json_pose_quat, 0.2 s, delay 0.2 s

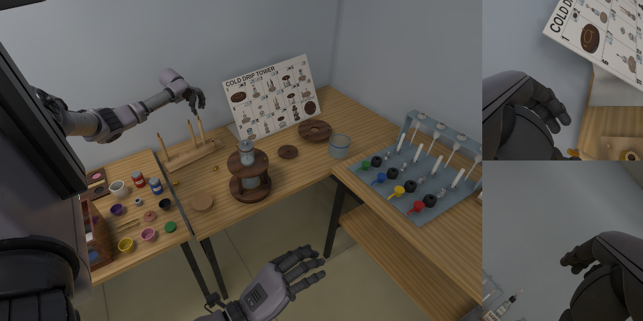R 399 -185 339, 87 -8 -49, 50 20 84, 96, tips 15 -12 123, 26 105 124, 5 106 125, -16 106 122, -40 102 103. L 500 694 231, 0 -1 -100, -78 -63 0, 37, tips 15 -21 125, 23 -73 125, 5 -72 125, -11 -40 66, -27 -38 59. Base. Camera 218 -385 925, 28 67 -69, 88 -47 -10
{"right": {"position": [0.399, -0.185, 0.339], "rotation": [0.410, 0.561, 0.658, 0.291], "gripper": 0.096, "thumb": [0.015, -0.012, 0.123], "index": [0.026, 0.105, 0.124], "middle": [0.005, 0.106, 0.125], "ring": [-0.016, 0.106, 0.122], "little": [-0.040, 0.102, 0.103]}, "left": {"position": [0.500, 0.694, 0.231], "rotation": [0.004, 0.903, -0.430, 0.003], "gripper": 0.037, "thumb": [0.015, -0.021, 0.125], "index": [0.023, -0.073, 0.125], "middle": [0.005, -0.072, 0.125], "ring": [-0.011, -0.040, 0.066], "little": [-0.027, -0.038, 0.059]}, "base": [0.000, 0.000, 0.000]}

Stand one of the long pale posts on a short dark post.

{"right": {"rotation": [0.410, 0.562, 0.657, 0.291]}, "left": {"position": [0.497, 0.711, 0.228], "rotation": [0.002, 0.906, -0.423, -0.001], "index": [0.023, -0.072, 0.125], "ring": [-0.012, -0.041, 0.065]}}
